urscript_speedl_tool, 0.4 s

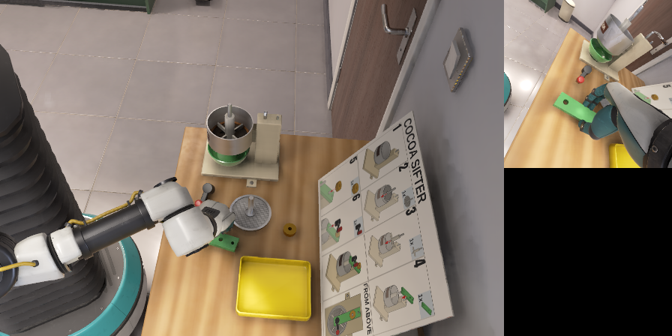R -60 907 508, 1 100 1, 33 -1 95, 27, tips 15 27 124, 23 68 125, 7 68 125, -10 43 56, -22 42 51. Base. Camera 924, 3 79 61, 100 -4 0

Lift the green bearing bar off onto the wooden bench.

speedl(in_tool([0.002, 0.000, 0.007, 0.02, 0.00, 0.00]), a=5)
rq_move(223)
set_thumb([0.000, 0.000, 0.000])
set_index([0.000, 0.000, 0.000])
set_middle([0.000, 0.000, 0.000])
set_ring([0.000, 0.000, 0.000])
set_little([0.000, 0.000, 0.000])
set_base([0.000, 0.000, 0.000])
